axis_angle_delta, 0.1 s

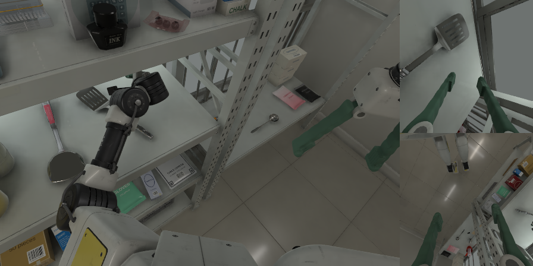R 349 66 390, 0 0 -100, 0 100 0, 124. L 734 573 83, 62 49 -62, 66 12 75, 56. Camera 92 329 699, 62 -5 -78, 12 -98 15

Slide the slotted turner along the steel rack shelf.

right position: 0.0 0.0 0.0
left position: -2.4 0.4 0.2; rotation: 0.74 0.67 -0.03 17.0
